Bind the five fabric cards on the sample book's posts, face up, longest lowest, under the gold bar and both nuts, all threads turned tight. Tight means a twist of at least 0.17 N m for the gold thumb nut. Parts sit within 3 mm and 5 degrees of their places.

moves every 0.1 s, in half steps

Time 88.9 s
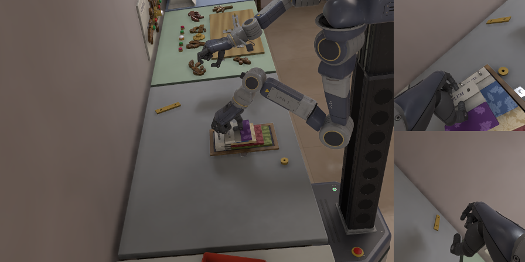C536 R480691618445584499419447476022t516521607i517572608m507544574r490541566l478539560e589642672 L495713529507600501600493499017t517476607i517432608m506455563r490457556l478458551e578697495

L468500542505502507500
L469498539505500507500
L474498531504500505500
L483500520503500503500
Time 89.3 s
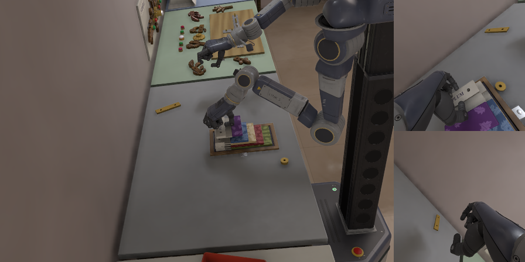C536 R480691618445584499419447476022t516521607i517572608m507544574r490541566l478539560e589642672 L487713538503600504600497498017t517476607i517432608m506455563r490457556l478458551e573697501

L492500512
L498498505
L500498500501500502500
hold
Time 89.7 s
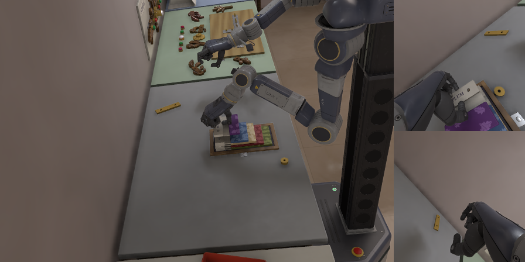C536 R480691618445584499419447476022t516521607i517572608m507544574r490541566l478539560e589642672 L486713540502600505600498498017t517476607i517432608m506455563r490457556l478458551e572696502

hold
L503502497
L504504498
L502504499
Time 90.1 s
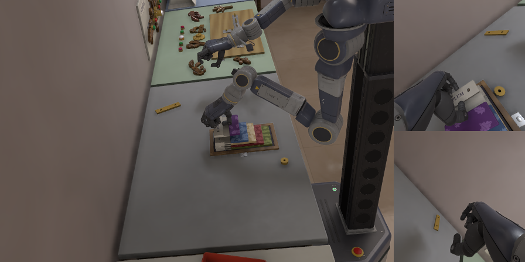C536 R480691618445584499419447476022t516521607i517572608m507544574r490541566l478539560e589642672 L486714540502600505600499498017t517476607i517432608m506455563r490457556l478458551e573697501

L502504499
L501504497
L501504497
L501504497
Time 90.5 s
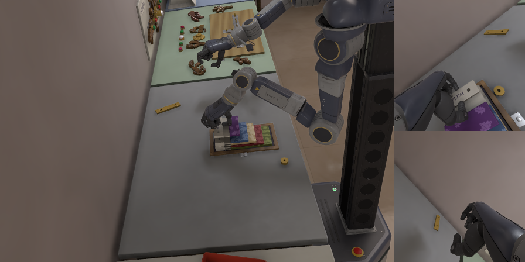C536 R480691618445584499419447476022t516521607i517572608m507544574r490541566l478539560e589642672 L486715540502600505600499498017t517476607i517432608m506455563r490457556l478458551e573697501

L501506497497502499500
L502506499496502500500
L502504499496500500500
hold
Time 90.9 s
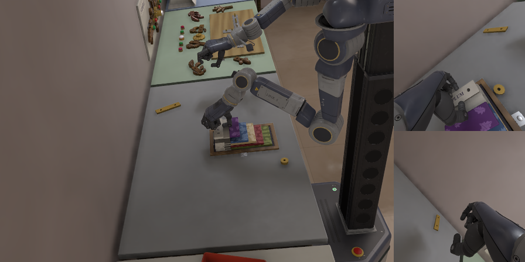C536 R480691618445584499419447476022t516521607i517572608m507544574r490541566l478539560e589642672 L486716540502600502600498497017t517476607i517432608m506455563r490457556l478458551e573697501

L502500499498500501500
hold
hold
L501506497
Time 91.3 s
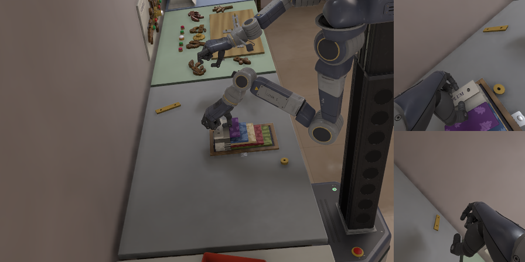C536 R480691618445584499419447476022t516521607i517572608m507544574r490541566l478539560e589642672 L486716540502600501600498497017t517476607i517432608m506455563r490457556l478458551e573697501

L501514497
L503518497
L503516497t500491497i502508497
L502512499t500497499i501503499
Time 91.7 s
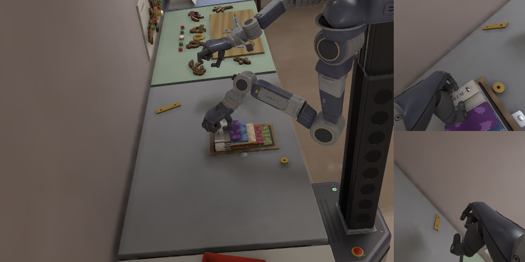C536 R480691618445584499419447476022t516521607i517572608m507544574r490541566l478539560e589642672 L486720540502600501600498497017t517476607i517432608m506455563r490457556l478458551e574697500

L502506499t500501500i500499500
Lt500503500i499498500
Lt500504500i499497500
hold
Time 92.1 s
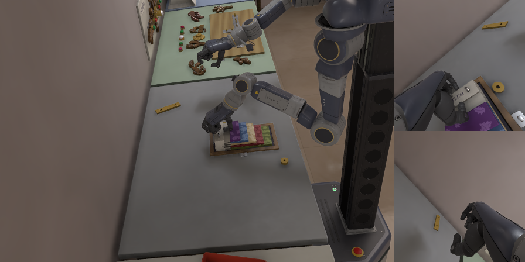C536 R480691618445584499419447476022t516521607i517572608m507544574r490541566l478539560e589642672 L486721540502600501600498497020t517477607i517430608m506455563r490457556l478458551e574697500

Lt500501500i500498500m500501504r500501502l500501502
Lt500499500m500502507r500502506l500501503
Lm500502508r500501504l501503504
R501498497t500501500 Lt500498499i500501499m500500508r500502508l501502507
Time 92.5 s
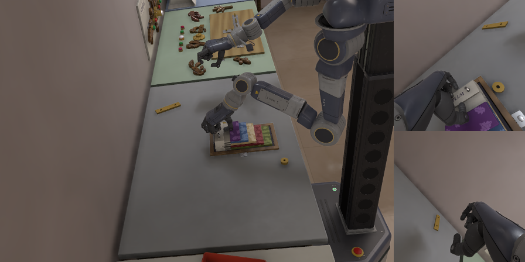C536 R480691618445584499419447476022t516521607i517572608m507544574r490541566l478539560e589642672 L486721540502600501600498497021t517479607i517428608m506457569r490459560l478460554e574697500

R492502497499506498500t500504499i500497499r500500499l501500499 L501488497t499496499i500504499m500499504r500501505l501501505
R482506494496516495500t501502500i500498500r500499500l501500500 L501472497t500498500i500502500m500499503r500501504
R470510491492524491500t500504499i500496499m500500499r500500499l500500499 L502448495501500502500t500496499i500503499m500499500
R460512489489532489500t501500500i499500500m500500501r500500501l500499500e418522496 L501430487500502504500t500500501i500499500m500500501r500500501l500500501
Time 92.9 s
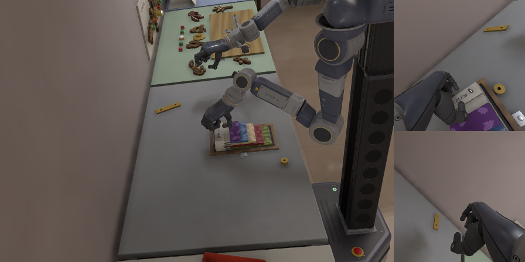C536 R476692617449586501415449486017t517524606i517570607m507544574r490540566l479539560e581644673 L486714540501600502600499497017t517476606i517431607m506456574r490460565l479461559e572697501

R458514487489534489500t500502499i500497499m500500499r500500499l500500499e413532485 L501434461500504515500t500501500
R459514485489534489500t500499500i500501500m500500501r500500501l500500501e419538478 L500448433500506526500i500499501
R460514487489536489500e420540471 L499462416501508532500t500501500
R460514487489536489500i500502501 L499474409501510534500
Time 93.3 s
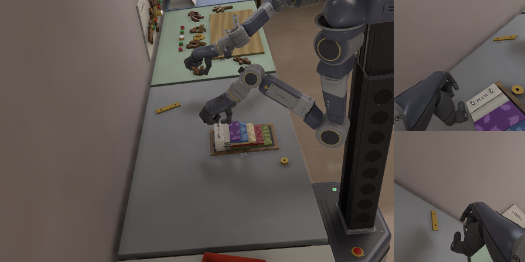C536 R467696615457590506411457514017t517525606i517569607m507543574r490540566l479539560e563651668 L485703528484599502598516493018t517476606i517430608m506456574r490460566l479461560e579697495

R459516489492534491500 L497480406501512534500
R459516489492534491500 L495478402500510535500
R459518489489536489500 L496478398498510531500e569478458
R459518489489536489500l500500499 L495480396496510528500
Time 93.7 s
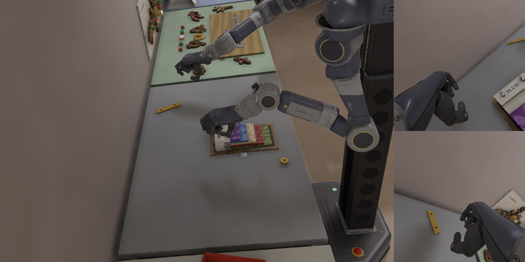C536 R458700613467594509415467541018t517524606i517570608m507544574r490540566l478539560e548659659 L483698506461592503591539485018t517476607i517430608m506456574r490460566l479461560e596693484

R459518489492536491500e432514448 L492482395494508522500
R459520491492534492500e434508447 L492484393494506516500
R459520491490534491500e440506445 L490484395492506512500
R461520490490534491500e444504444 L492486399491504508500
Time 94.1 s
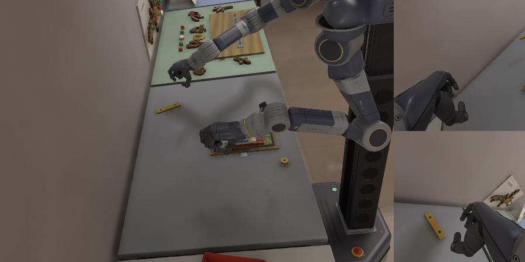C536 R449705611477597509427477564018t517524606i517570608m507544574r490540566l478539559e534662647 L480694483449586501584550478018t517476607i517430608m506456574r490460566l479461560e599692482

R466518493492532492500 L492486414490504507500e461514516
R470516495495528493500 L494488429491504504500e447516529
R470518495493526494500 L497492441494502502500e455512517
R467526494492530492500 L498494455496500502500e478504490
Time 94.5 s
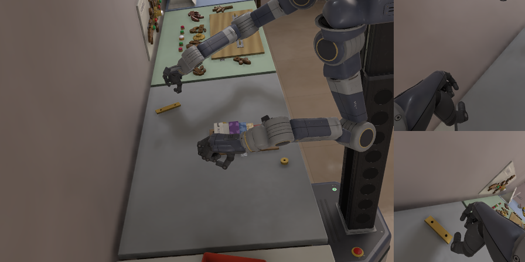C536 R441710609485599508442485580018t517524606i517570608m507544574r490540566l478539559e524661636 L478692466446584498581551473018t517476607i517430608m506456574r490460566l479461560e590695486

R465536493491532489500 L500494470496500502500e496498476
R466552493489528485500 L502496484
R476558495489522485500
R489548500493512488500
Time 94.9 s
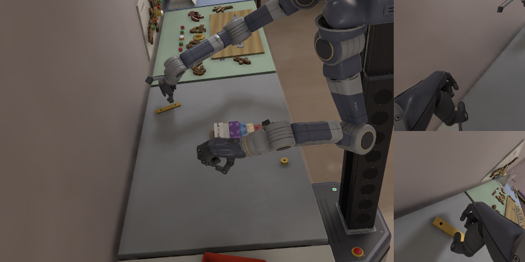C536 R435721607497600502459497591018t517524606i517570608m507544574r490540566l478539559e515659620 L478691462446584497581551472018t517476607i517430608m506456574r490460566l479461560e589695483

R498532505495504493500 L503498501
R502514504
hold
R503498501
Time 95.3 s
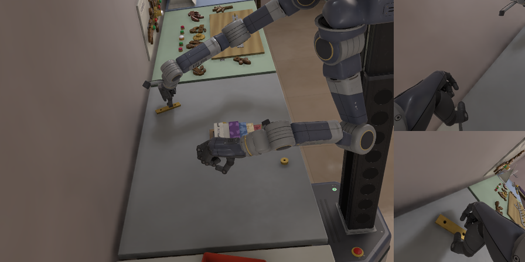C536 R434725607500600500461500592018t517524606i517570608m507544574r490540566l478539559e515659617 L478691462446584497581551472018t517476607i517430608m506456574r490460566l479461560e589695483

hold
hold
hold
R503498503 L503498503
L504498505
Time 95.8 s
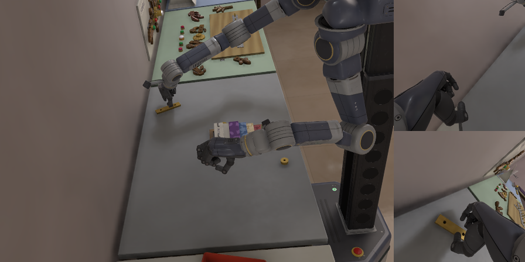C536 R434725607500600500461500592018t517524606i517570608m507544574r490540566l478539559e515659618 L478691462446584497581551472018t517476607i517430608m506456574r490460566l479461560e589695483

hold
hold
R501506502
R501512502
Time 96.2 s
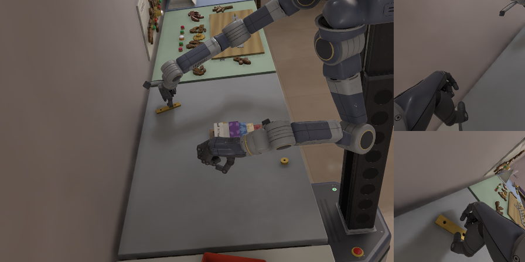C536 R434726608500600500461500592018t517524606i517570608m507544574r490540566l478539559e515660617 L478691463446584497581551472018t517476607i517430608m506456574r490460566l479461560e589695483

R503518501
R503522501
R503522501
R503516501t500504501i500496500
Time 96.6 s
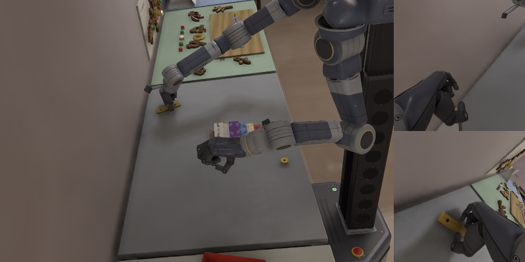C536 R434731608500600500461500592017t517525606i517570608m507544574r490540566l478539559e515661615 L478691463446584497581551472018t517476607i517430608m506456574r490460566l479461560e589695483

R502510499i500495500
Ri500495500
R503500501t501502500i501495500
R503500501t500499499i500498499r500500499
Rt500504497i501495497m500500497r500500497l501500498
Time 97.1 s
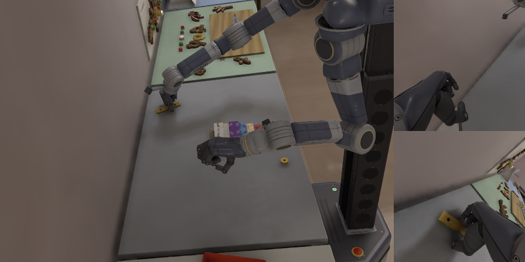C536 R434732608500600500461500592012t517527607i518565608m507544574r490540566l478539559e515661615 L478691463446584497581551472018t517476607i517430608m506456574r490460566l479461560e589695483

Rt501509496i502492495
Rt501510496i502491496m500500497r500500497l501501497
Rt501511496i502489496m500500497r500500497
Rm500500497r500500497l501500498
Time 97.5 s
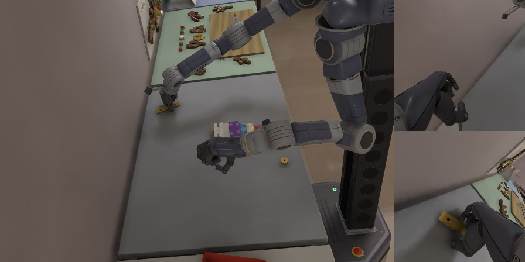C536 R434732608500600500461500592011t518528606i518565607m507544571r490540563l479540557e515661615 L478691463446584497581551472018t517476607i517430608m506456574r490460566l479461560e589695483

Rm500500497r500500497l500500498
R503498501m500500497r500500497l500500498
R503488501
R504474498500498500500i501489495m500500497r500501497l500501498
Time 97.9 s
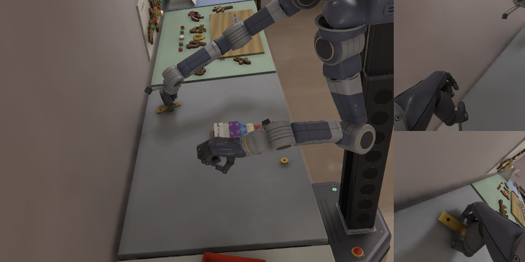C536 R434731608500600500461500592011t518528607i518565608m507544567r491540559l479540554e515661615 L478691463446584497581551472018t517476607i517430608m506456574r490460566l479461560e589695483

R515454489500492500500
R529444477500484500500m500500497l500501498e512498545
R547454463500474500500m500501498r499501499
R560472453499468498500
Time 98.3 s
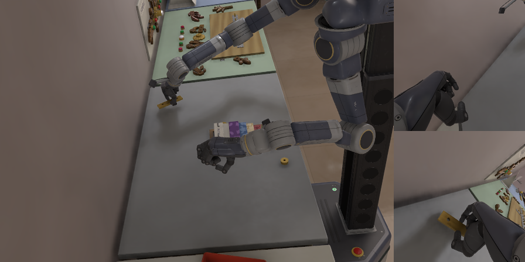C536 R438722604499600500453500588011t518528607i517565608m507544564r491541557l479541552e518662624 L478691463446584497581551472018t517476607i517430608m506456574r490460566l479461560e589694483

R565484449499466498500
R564486447500464500500m500501499r500501499l500501499
R564486445500464500500e524514527
R565488444499464498500e521508524
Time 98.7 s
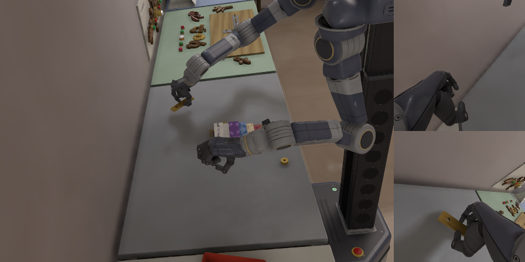C536 R454718591500600500429500570012t518528607i517565608m507545563r490542556l478542551e525667631 L478691463446584497581551472018t517476607i517430608m506456574r490460566l479461560e589695483

R566488446499464498500e521510519
R564488447500464500500e520510516
R562488447500464500500e514508513
R564488447499466498500e511504511
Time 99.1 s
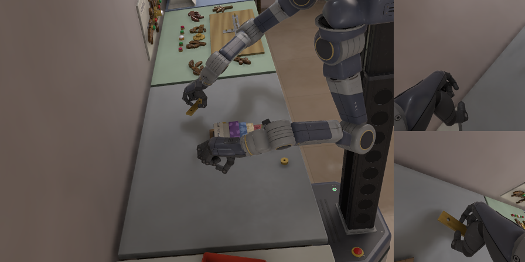C536 R466716581500600500414500551012t518528607i517565608m507545562r490542556l478542551e530669635 L478691463446584497581551472018t517476607i517430608m506456574r490460566l479461560e589695483

R564486447499466498500e509502507
R564486445499464498500e506502504
R567490443498464501500e503502501
R571492442498466501500e498502496
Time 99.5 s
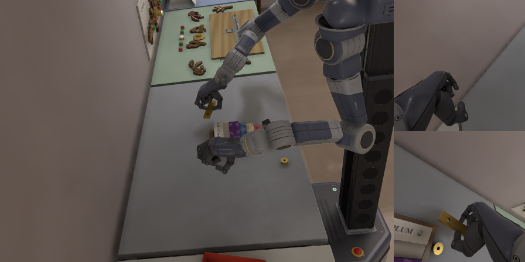C536 R482713567500600500403500523012t518528607i517565608m507545562r490542556l478542551e531669636 L478691463446584497581551472018t517476607i517430608m506456574r490460566l479461560e589695483

R569494443499470498500
R562498447499474498500
R547502463500482500500
R529502477500490500500
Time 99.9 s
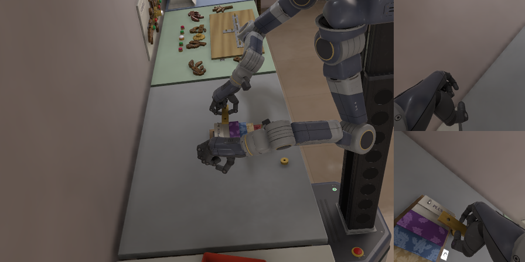C536 R495713556500600500400500504012t518528607i517565608m507545562r490542556l478542551e530671633 L478691463446584497581551472018t517476607i517430608m506456574r490460566l479461560e589695483

R513500490
hold
hold
R497500493
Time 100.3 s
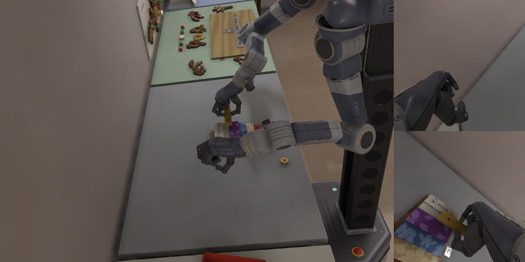C536 R496713554501600500400501503012t518528607i517565608m507545562r490542556l478542551e530671632 L478691463446584497581551472018t517476607i517430608m506456574r490460566l479461560e589695483

R491500484
R481500471498498501500e479494476
R472502460496496502500
R468502455
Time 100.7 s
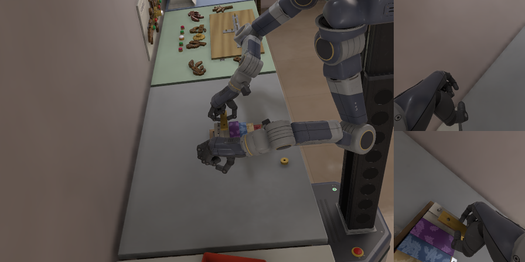C536 R491714547500600498400500501012t518528607i517565608m507545562r490542556l478542551e526670627 L478691463446584497581551472018t517476607i517430608m506456574r490460566l479461560e589695483

R471502458498498501500
R478500468498498501500
R485498480498498501500
R494498492
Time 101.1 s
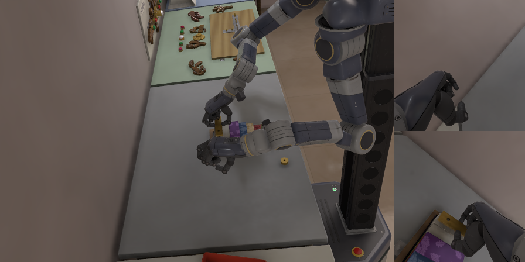C536 R487714540500600498400500500012t518528607i517565608m507545562r490542556l478542551e523670620 L478691462446584497581551472018t517476607i517430608m506456574r490460566l479461560e589695483

hold
R503500501498500501500
hold
hold
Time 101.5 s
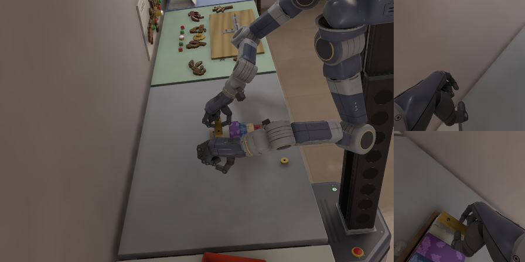C536 R487714540500600497400500499012t518528607i517565608m507545562r490542556l478542551e523670620 L478691463446584497581551472018t517476607i517430608m506456574r490460566l479461560e589695483

R501500502496498502500
R501502502493494503500
R502504504493496503500
R503504503
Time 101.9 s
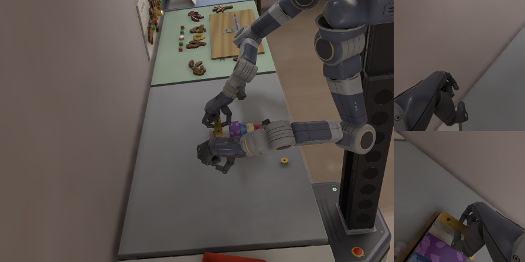C536 R486715541499600493400499497012t518528607i517565608m507545562r490542556l478542551e525671623 L478691463446584497581551472018t517476607i517430608m506456574r490460566l479461560e589695483

R503504501
R502506499
R502506499
R503506501e496496500
